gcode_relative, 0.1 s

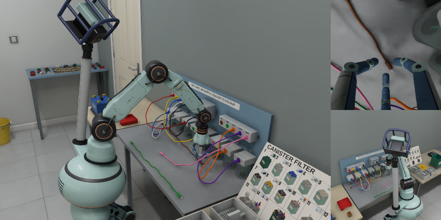R 456 -152 43, -1 -1 -100, 35 -94 0, 40, tips 0 -28 147, 24 14 147, -24 14 147. Base. Camera -397 -1257 871, 46 81 -37, 87 -49 0

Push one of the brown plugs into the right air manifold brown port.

G91 G1 X0.0 Y0.1 Z-0.6 A0.0 B0.0 C0.0 S37.3
M100 (thumb) 0.0 3.1 -0.2
M100 (index) -2.8 -1.7 -0.1
M100 (middle) 2.6 -1.6 -0.1
